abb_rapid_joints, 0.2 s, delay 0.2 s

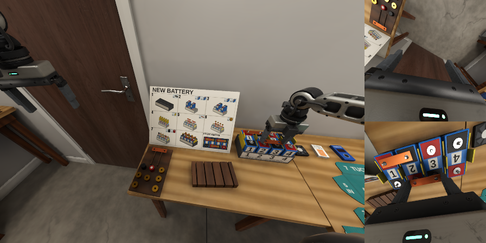R joints 88 82 -102 98 -93 76 35, 381 -456 122, -1 0 -100, -32 -95 0, 75. L joints 106 53 -91 83 -82 103 -149, 490 320 322, 0 0 -100, 0 100 0, 110. Torso joints 456. Base. Camera 122 -14 535, 73 -13 -67, -17 -98 0
T_ROB_R: MoveAbsJ [87.6,82.4,-102.0,98.3,-92.5,76.2,35.0], vmax, fine, tool0;
T_ROB_R: g_MoveTo 75.0;
T_ROB_L: MoveAbsJ [105.8,52.6,-90.6,82.5,-81.9,103.0,-149.1], vmax, fine, tool0;
T_ROB_L: g_MoveTo 110.0;
Set_torso [455.7];
Set_base [0.0,0.0,0.0];

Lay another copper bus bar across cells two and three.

T_ROB_R: MoveAbsJ [85.8,81.7,-102.7,97.6,-93.0,73.7,35.1], vmax, fine, tool0;
T_ROB_R: g_MoveTo 65.0;
Set_base [-0.2,0.0,0.0];
